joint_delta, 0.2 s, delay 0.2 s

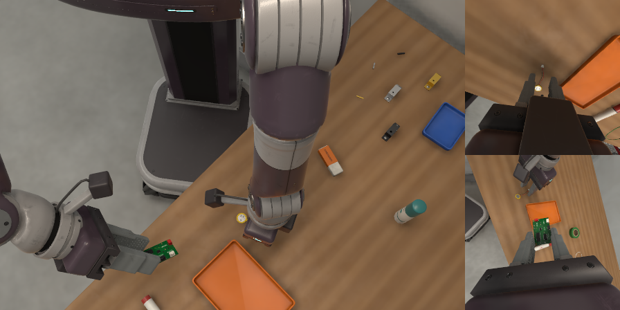R joints -14 39 38 57 55 49 14, 533 76 1043, 2 65 -76, 61 60 52, 34. L joints 10 55 13 101 9 12 58, 435 246 886, 0 -3 -100, 97 -23 1, 30. Torso joints 825. Camera 595 224 1695, -33 -6 -94, -14 99 -1

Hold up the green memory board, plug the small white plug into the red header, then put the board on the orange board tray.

R500500500500500500500490 L511531512477517479472500
